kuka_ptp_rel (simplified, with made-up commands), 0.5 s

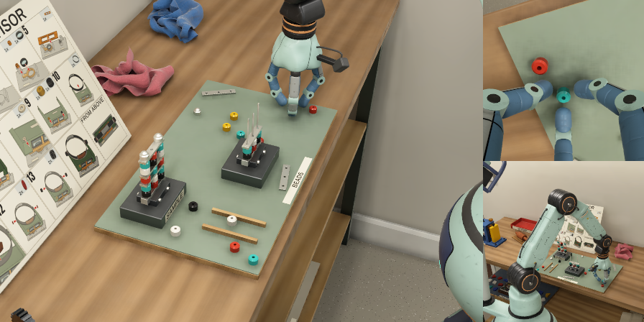R joints 24 29 113 5 32 -73, 400 -185 32, -1 0 -100, 70 71 -1, 26, tips 0 -21 147, 18 10 147, -18 11 146. Torso joints 288. Base. Camera 112 955 815, 25 -74 -62, -94 -35 4

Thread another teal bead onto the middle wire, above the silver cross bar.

PTP_REL {A1 0.03, A2 0.74, A3 -0.14, A4 0.11, A5 -0.57, A6 -0.15}
GRIP(16.7)
SET_thumb({thumb_x 0.0, thumb_y 5.0, thumb_z 0.0})
SET_index({index_x -4.4, index_y -3.2, index_z -0.3})
SET_middle({middle_x 4.1, middle_y -2.0, middle_z 0.0})
